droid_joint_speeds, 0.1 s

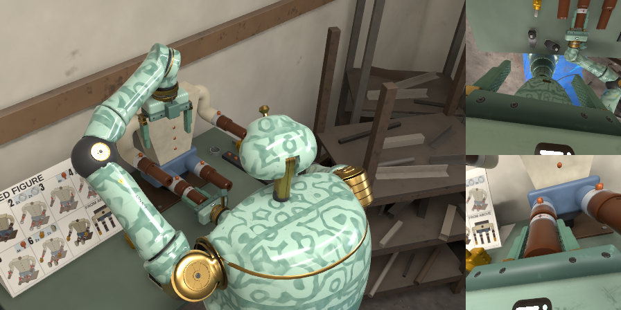R joints 59 27 -104 95 -20 -86 -41, 552 -69 112, 98 18 -1, 18 -98 1, 47. L joints 139 20 -96 83 -97 131 -163, 403 83 512, 0 0 -100, 0 -100 0, 110. Torso joints 389. Base. Camera -539 577 1268, 63 -47 -61, -59 -81 2

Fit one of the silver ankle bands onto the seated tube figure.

[0.04, -0.01, 0.01, -0.05, 0.01, 0.07, -0.01, 0.66, -0.01, 0.00, -0.01, -0.02, 0.00, 0.00, -0.02, 0.00, 0.000, 0.000, 0.000, 0.00]
